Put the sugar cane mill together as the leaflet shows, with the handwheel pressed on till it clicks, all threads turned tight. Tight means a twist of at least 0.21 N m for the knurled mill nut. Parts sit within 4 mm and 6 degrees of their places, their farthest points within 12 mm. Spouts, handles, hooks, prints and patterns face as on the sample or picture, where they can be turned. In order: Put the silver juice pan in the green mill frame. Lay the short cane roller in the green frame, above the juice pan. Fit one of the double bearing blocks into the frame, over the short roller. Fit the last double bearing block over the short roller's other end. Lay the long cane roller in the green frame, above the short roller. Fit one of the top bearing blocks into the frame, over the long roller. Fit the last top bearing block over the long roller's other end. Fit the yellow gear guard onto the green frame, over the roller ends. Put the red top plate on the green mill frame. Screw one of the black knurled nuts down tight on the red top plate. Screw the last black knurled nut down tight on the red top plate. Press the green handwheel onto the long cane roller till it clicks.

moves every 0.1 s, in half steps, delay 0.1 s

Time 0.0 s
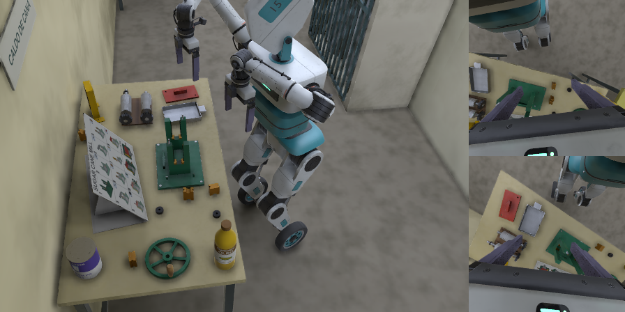C547 R460781624500600500554500416128e478722697 L513781551500600500555500416128e574727509

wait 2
L493502497499500503500
L486506492499500506500
L478508488499502510500
L469510484497502514500
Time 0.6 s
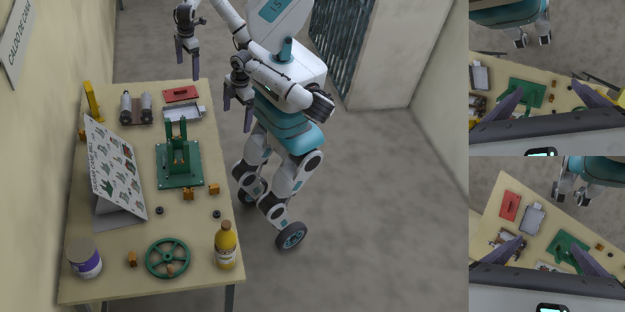C547 R460781624500600500554500416128e478722697 L511782550497600499554501416128e574727509

L461512480496502519500
L452512473495504522500
L445512469494506525500e510510489
L438512466492508529500e512510490
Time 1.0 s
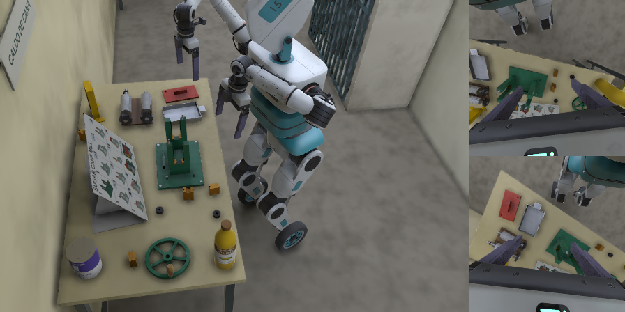C547 R460781624500600500554500416128e478722697 L502784545483598497551506414128e575730506

L432508463490510532500e513516487
L427502459487512536500e514520484
L426496457484514538500e515520483
L425490460482518539500e517522482
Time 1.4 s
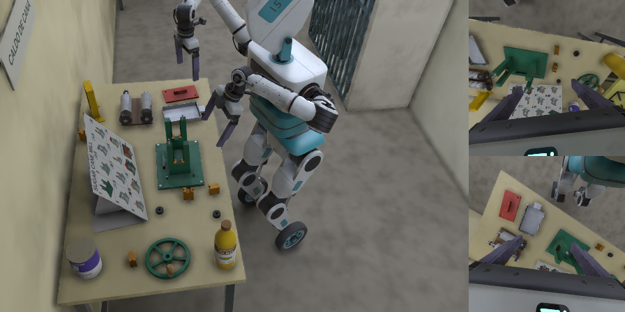C547 R460781624500600500554500416128e478722697 L487786536458590491542511410128e578733503

L424486462479522542500e519526481
L427478466475526544500e521528480
L435470475474528545500e523530481
L444464486471532544500e526530481
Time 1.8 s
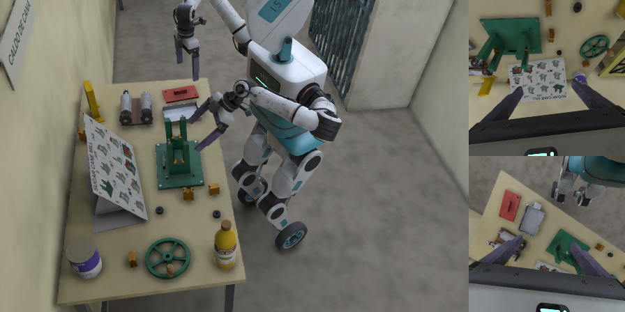C547 R460781624500600500554500416128e478722697 L470782529431571488522505403128e581738499

L451462498468536544500e527530483
L461462513464540544500e527532483
L474458530461544543500e525536484
L481448549462546545500e522532486
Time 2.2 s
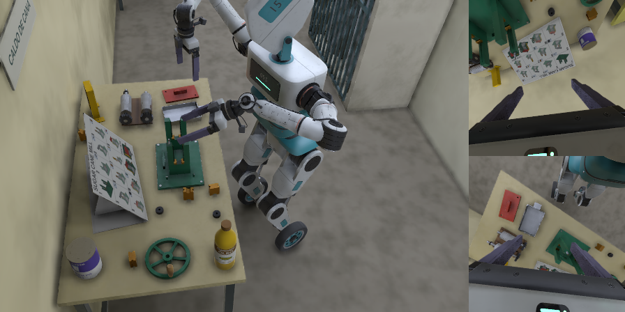C547 R460781624500600500554500416128e478722697 L461774530410543497495483402128e587745496

L487432570464550548500e515526490
L498426591463552549500e507520493
L514434602460554546500
L535452608457558541500
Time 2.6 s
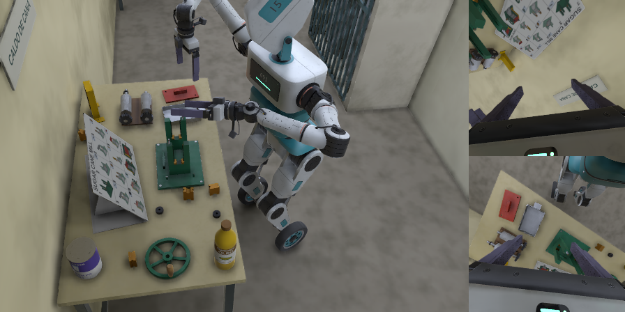C547 R460781624500600500554500416128e478722697 L459760546404512526472450418128e590750494

L551478607455558538500
L565506603452558533500e503520493
L575536593449558527500e503520493
L583564576446556522500e501522494
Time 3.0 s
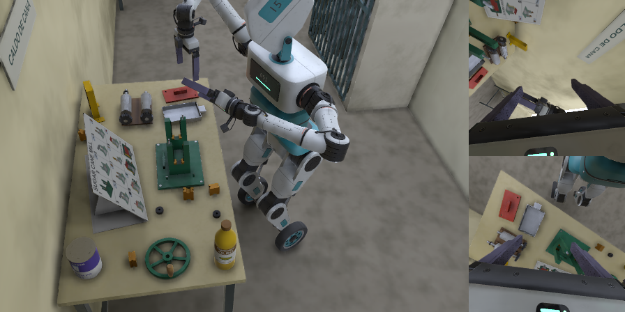C547 R460781624500600500554500416128e478722697 L471757569422504562462418458128e591754492

L586584557445554518500e501522494
L584602537441550511500e504516495
L581616513440546507500e501516497
L576624490440542502500e501514497
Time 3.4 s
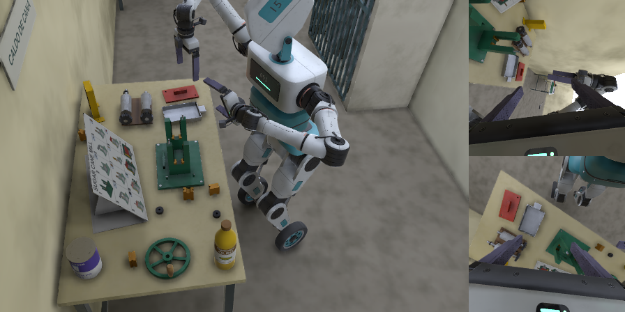C547 R460781624500600500554500416128e478722697 L490777580449528581466407511128e591758491

L571624467440538498500e501514497
L566620447440534495500e501514497
L558614431442530494500e499512498
L552604418444526490500e499508498
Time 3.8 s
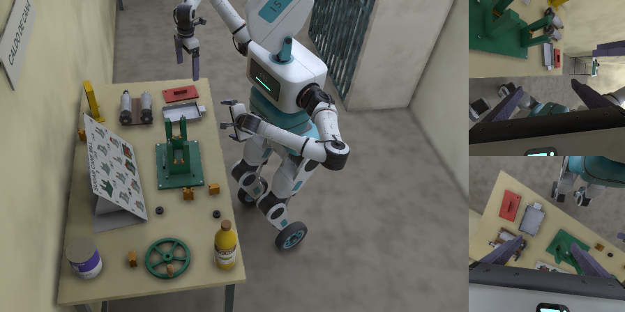C547 R460781624500600500554500416128e478722697 L505804571471564571475423559128e592762491

L547592409446520489500e497510499
L542578405449516490500e502510499
L538564406453514489500e500506500
L533550406455510488500e497508499
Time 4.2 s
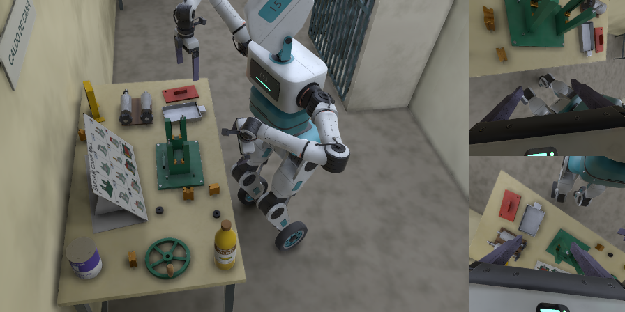C547 R460781624500600500554500416128e478722697 L515823551486588544481453587128e593764490

L529538411458506489500e497506499
L524528419463504490500e502502499
L523522427469504491500e500504500
L519514436473502491500e502502499
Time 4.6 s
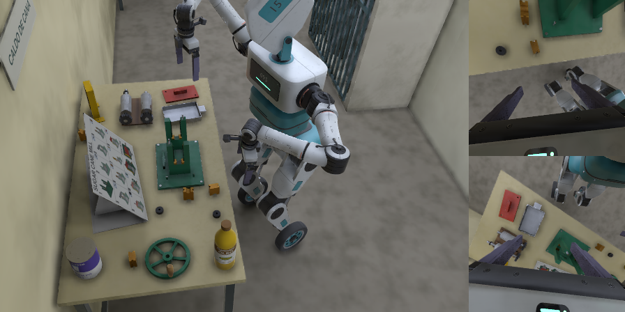C547 R460781624500600500554500416128e478722697 L521831532494598517484482597128e593766490

L516508450479502492500e497502499
L512504462482500495500e497504499
L508504471488500496500
L505504482493500497500
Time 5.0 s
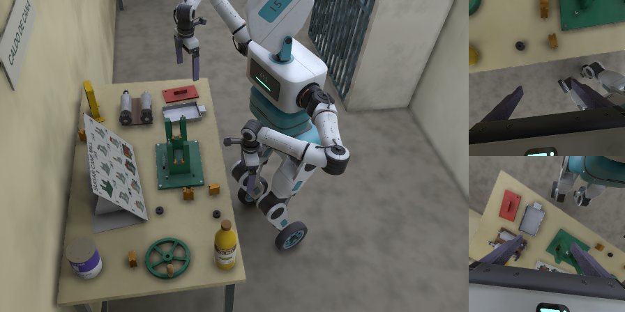C547 R460781624500600500554500416128e478722697 L524833522499600502484498599128e593767490

hold
hold
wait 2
R497500499498500501500
R490500499498498504500
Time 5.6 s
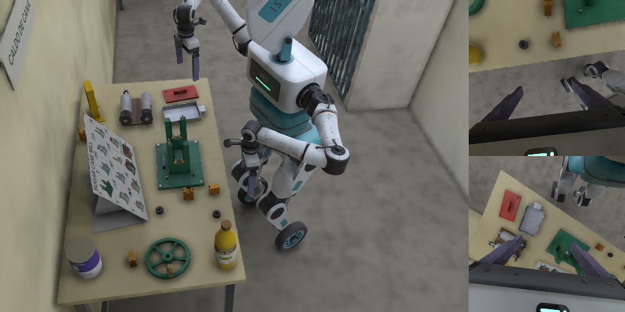C547 R460781624500600500554500416128e478722697 L525833520500600500484500599128e593767490

R482498497495496508500e506496506
R473498495493496511500e511494510
R468496494491494515500e513496513
R459492495490492518500e515496517
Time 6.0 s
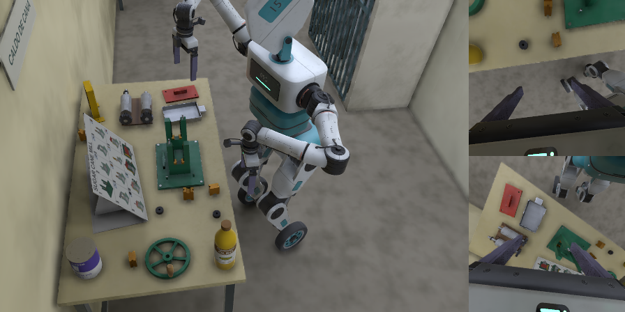C547 R456781624495600496556500417128e479721698 L525833520500600500484500599128e593767490

R451488493489490524500e519496519
R444484493486488527500e521498522
R437478494487486532500e524498527
R431472499486482535500e525498529 L500498500
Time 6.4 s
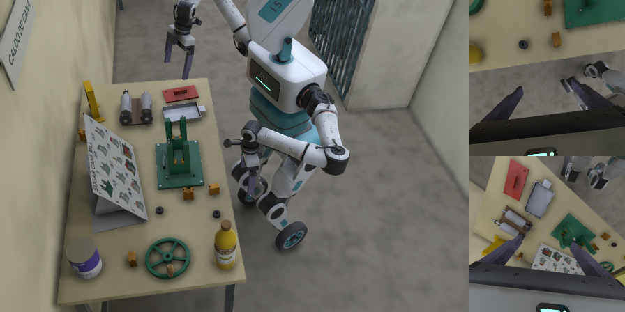C547 R446778622479597487562503422128e483721702 L525833520500600500484500599128e593767490

R429464500488480538500e527500532
R426456499490478544500e530502533
R426446502490474549500e532506536
R429436504492472552500e534508540
